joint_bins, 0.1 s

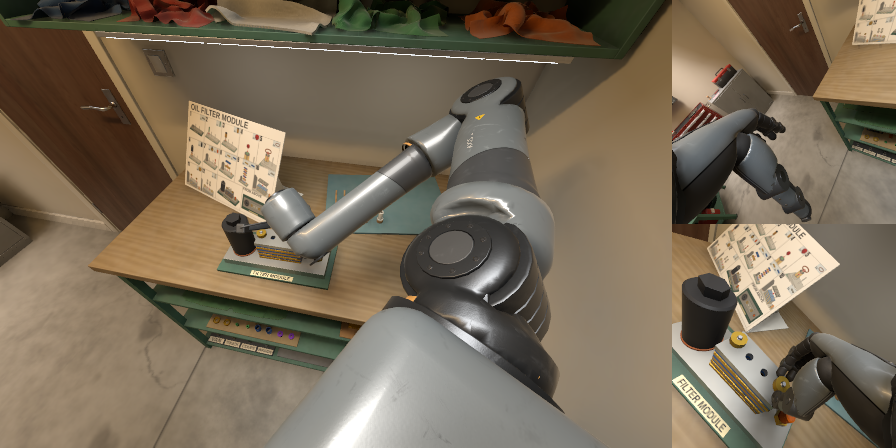R joints 57 90 -88 141 33 -82 125, 455 -295 117, 0 0 -100, 70 -72 0, 22, tips 16 28 122, 25 63 123, 6 69 125, -13 41 58. L joints 20 47 -7 128 39 -97 36, 541 272 255, 0 0 -100, -100 0 0, 96, tips 17 13 122, 29 -106 123, 6 -107 125, -18 -107 121. Torso joints 731. Base. Head -48 48. Camera 102 -59 624, 45 -50 -74, -74 -67 0

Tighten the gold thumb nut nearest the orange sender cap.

128 129 128 128 128 128 128 52 128 131 127 128 127 128 128 126 128 128 129 126 128 128 128 129 128 128 128 255 128 128 128 128 128 128 128 128 128 128 128 128 128 128 128 128 128 128
